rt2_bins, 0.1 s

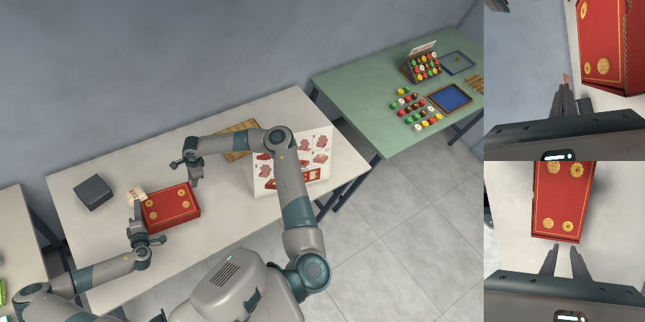R 665 -118 148, 0 0 -100, 100 1 0, 30. L 648 128 148, 96 -17 -21, -23 -5 -97, 0. Base. Camera -33 137 1438, 46 -32 -83, -41 -90 12

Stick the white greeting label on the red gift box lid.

0 128 128 128 128 128 128 196 119 113 128 129 128 123 255 128 128 128
